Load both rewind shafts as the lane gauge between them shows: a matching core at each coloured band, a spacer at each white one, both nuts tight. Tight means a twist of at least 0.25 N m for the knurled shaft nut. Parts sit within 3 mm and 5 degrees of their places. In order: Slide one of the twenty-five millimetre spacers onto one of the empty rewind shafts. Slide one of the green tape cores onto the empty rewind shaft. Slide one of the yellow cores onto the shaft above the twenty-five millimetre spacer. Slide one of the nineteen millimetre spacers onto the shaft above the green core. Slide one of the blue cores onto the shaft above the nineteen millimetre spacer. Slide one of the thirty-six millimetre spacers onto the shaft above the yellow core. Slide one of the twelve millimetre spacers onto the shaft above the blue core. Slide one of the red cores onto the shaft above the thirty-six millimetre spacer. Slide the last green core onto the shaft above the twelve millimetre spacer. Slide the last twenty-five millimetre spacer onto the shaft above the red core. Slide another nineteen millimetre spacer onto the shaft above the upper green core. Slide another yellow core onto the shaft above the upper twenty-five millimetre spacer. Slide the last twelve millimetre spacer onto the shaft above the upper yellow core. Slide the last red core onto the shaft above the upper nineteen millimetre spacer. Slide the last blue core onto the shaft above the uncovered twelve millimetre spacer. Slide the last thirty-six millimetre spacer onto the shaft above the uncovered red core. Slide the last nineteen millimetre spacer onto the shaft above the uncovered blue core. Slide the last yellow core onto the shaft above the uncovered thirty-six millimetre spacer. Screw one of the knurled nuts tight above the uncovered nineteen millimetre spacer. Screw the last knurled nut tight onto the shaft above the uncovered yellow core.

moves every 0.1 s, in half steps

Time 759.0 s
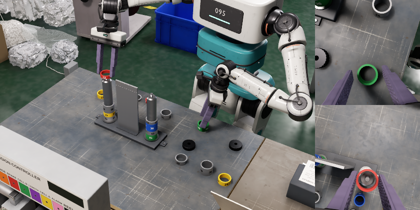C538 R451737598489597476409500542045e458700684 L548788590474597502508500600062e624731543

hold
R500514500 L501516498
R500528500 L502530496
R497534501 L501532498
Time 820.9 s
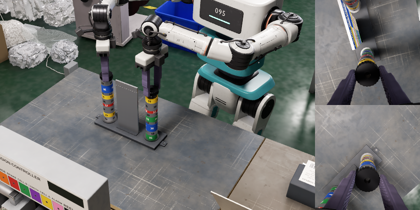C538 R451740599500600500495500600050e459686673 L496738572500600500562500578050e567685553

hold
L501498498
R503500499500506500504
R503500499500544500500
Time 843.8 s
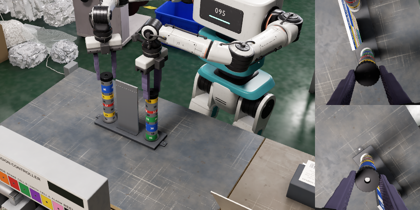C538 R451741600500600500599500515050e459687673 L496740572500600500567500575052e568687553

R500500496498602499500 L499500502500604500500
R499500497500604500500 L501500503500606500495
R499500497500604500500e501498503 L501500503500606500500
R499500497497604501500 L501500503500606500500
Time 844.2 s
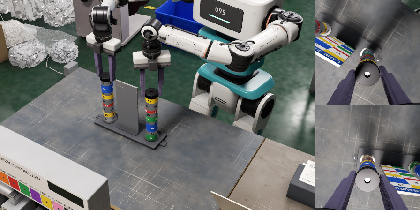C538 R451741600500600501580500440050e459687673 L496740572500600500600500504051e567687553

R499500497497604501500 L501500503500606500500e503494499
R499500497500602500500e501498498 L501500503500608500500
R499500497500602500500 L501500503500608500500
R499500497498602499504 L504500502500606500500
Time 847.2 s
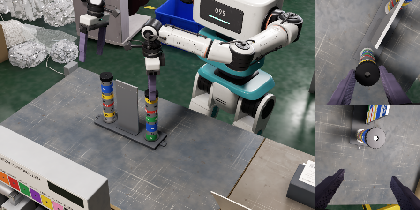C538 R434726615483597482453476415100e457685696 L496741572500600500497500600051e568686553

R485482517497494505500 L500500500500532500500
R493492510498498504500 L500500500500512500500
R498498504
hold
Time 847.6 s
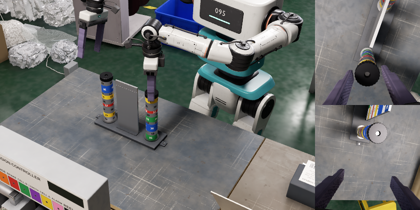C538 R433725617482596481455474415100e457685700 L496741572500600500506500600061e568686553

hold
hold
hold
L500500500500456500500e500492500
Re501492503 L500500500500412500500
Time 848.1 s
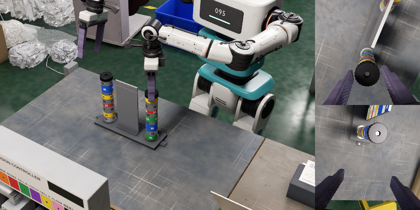C538 R433725616482596481454475415100e457685699 L496741572500600500493500600061e568685553

L500500500500400500500
L500500500500398500500
L500500500500398500500
L500500500500398500500
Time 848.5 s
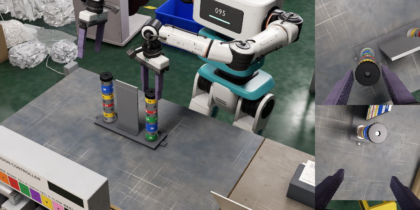C538 R433725616482596481454475415100e457683700 L496741572500600500424500565061e568686553

L500500500500398500500e500496500
L500500500500400500500
L500500500500400500500
L500502500500398500500
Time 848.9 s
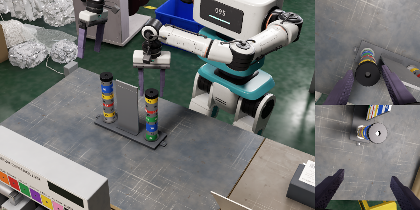C538 R433725616482596481454475415100e457683700 L496741572500600500400500503061e568686553

L500500500500398500500e503498499
L500500500500398500500
L500500500500398500500
L499500502502400501500
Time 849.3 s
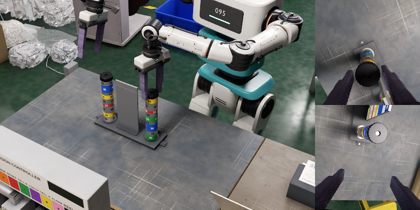C538 R433725617482596481454475415100e457684700 L496741572500600499434499425061e568686553

L500500500502400501500e501496498
L501500498501398498500
L500500500500398500500
L499500502500398500500
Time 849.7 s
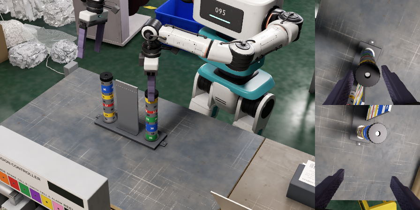C538 R433725616482596481455475415100e457683700 L496741572500600500497500400061e568686553

L500498500500398500500
L502500501500398500500e503498499
L500502500502398501500
L501500498502400501500
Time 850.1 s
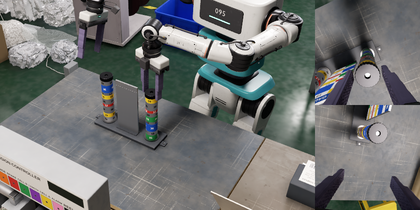C538 R433725617482596481454475415100e457684700 L496741572499600500575500434061e568686553

L500498500500400500500
L500500500500398500500e500496500
L500500500502398501500
L500500500502398501495
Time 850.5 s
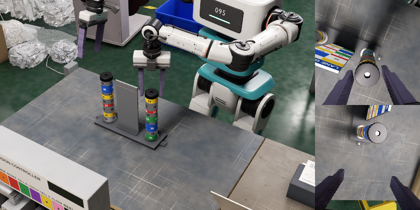C538 R433725616482596481454475415100e457683700 L496741572499600500600501506061e568686553

L500502500501398498500
L500500500500406500500e500496500
L500500500500436500495
hold
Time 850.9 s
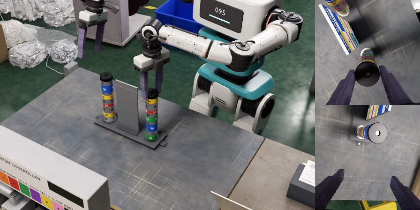C538 R433725616482596481454475415100e457683700 L496741572500600500575500566052e568686553

L499500502500532500495
L500500500500580500500
L501500503500600500495
L501500503500602500500
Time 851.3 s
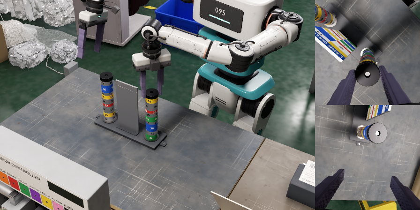C538 R433725616482596481454475415100e457683700 L496741572500600500597500525050e567687553

L501500503500602500500
L501500503500604500500e500494500
L501500503500604500500
L501500503500602500500
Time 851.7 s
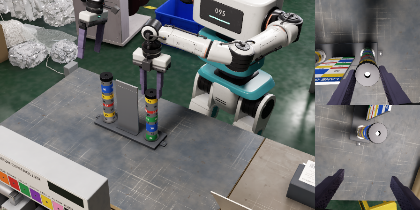C538 R433725616482596481454475415100e457684700 L496741572500600500586500449050e568686553

L502500501500602500500
L504500502500602500500e501494498
L504500502500602500500
L504500502498604499500
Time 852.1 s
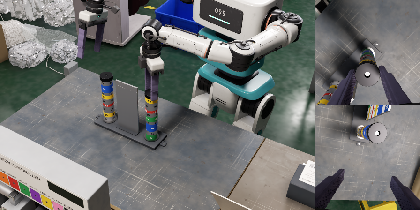C538 R433725616482596481454475415100e457684700 L496741572499600500525500403050e568686553

L504500502498604499500
L502500501498602499500
L502500501498602499500e499492502
L502500501498602499500
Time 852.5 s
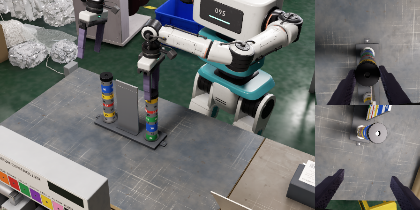C538 R433725616482596481454475415100e457684700 L496741572500600501449500414050e568686553

L503500499498602499500
L503500499497604501500
L503500499499604502500
L503500499500602500500e504494497
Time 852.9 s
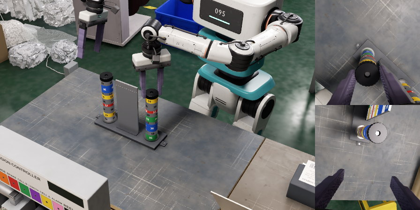C538 R433725616482596481454475415100e457684700 L496741572500600500406500466050e568686553

L503500499500602500500
L503500499499600502500
L502500501499590502500
L502500501500580500500
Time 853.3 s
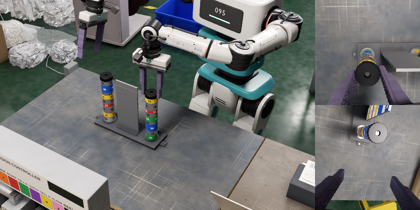C538 R433725616482596481454475415100e457683700 L496741572500600500408500540050e568686553

L500500500500566500500
L500500500500558500500
L501500498500552500500
L500500500500544500500e503494499
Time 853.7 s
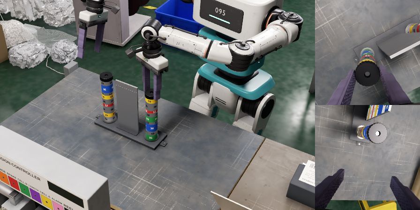C538 R433725616482596481454475415100e457683700 L496741572500600500441500581050e568686553

L500500500499526502500
L500498500500508500504
hold
hold
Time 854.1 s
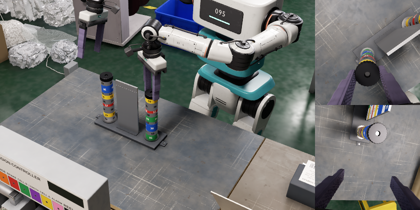C538 R433725616482596481454475415100e457684699 L496741572500600500449500586049e568685553

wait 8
L500496500500504500512
L500494500
hold
L500492500499502502500
L504482502499500502500
L508474502496496503539
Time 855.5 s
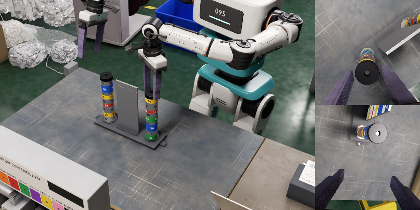C538 R433725616482596481454475415100e457684700 L496739572499600499450500586061e568684553

L521456499492490507500
L536444496489484512500
L552448491487478516500
L565464484487476516500
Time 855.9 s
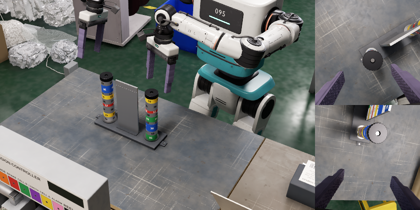C538 R433725617482596481454475415100e457684700 L504728571491599491440502580100e576679547

L572478479490478515500
L573490477491482513500e572492461
L555496481494488508500
L533498488
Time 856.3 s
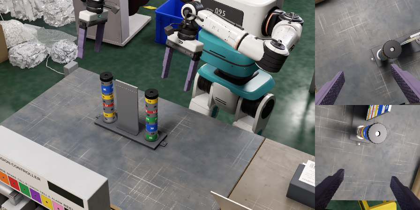C538 R433725616482596481455475415100e457684700 L518725567481596481429500571100e591678538

L514502494501498498500
L504502500
hold
hold
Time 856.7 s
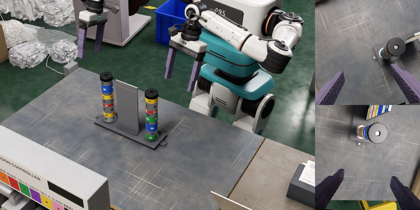C538 R433725617482596481454475415100e457684700 L520725566482597481429500570100e592678538

hold
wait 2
L498502499
hold
hold
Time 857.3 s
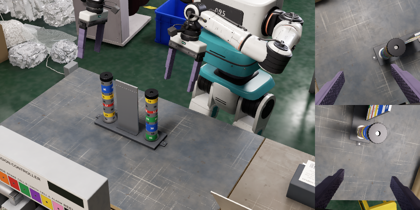C538 R433725616482596481454475415100e457684700 L520725566482597481429500570100e592678538

hold
hold
hold
hold
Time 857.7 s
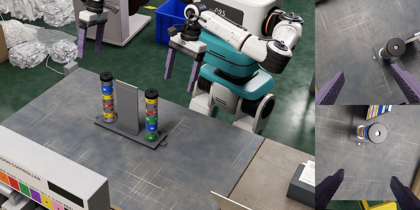C538 R433725616482596481454475415100e457684700 L520725566482597481429500570100e592678538

hold
hold
hold
hold
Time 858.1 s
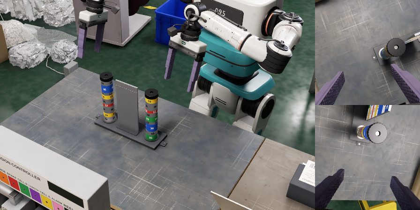C538 R433725616482596481454475415100e457684700 L520725566482597481429500570100e592678538

done
